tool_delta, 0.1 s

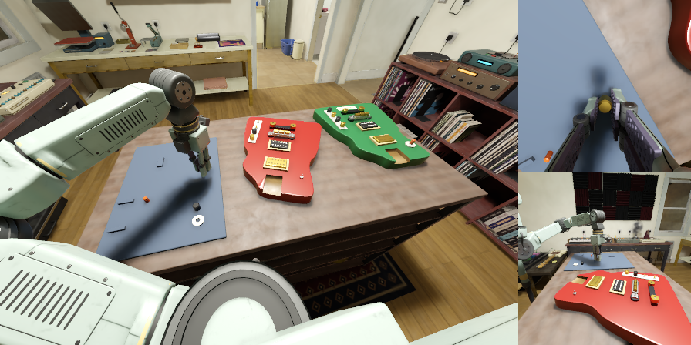R -185 400 382, 0 100 0, 94 0 -35, 17. Base. Head -14 48. Camera 466, 0 74 67, 100 0 0

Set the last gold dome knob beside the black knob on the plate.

R543511471500500500483 B500500500 E500500
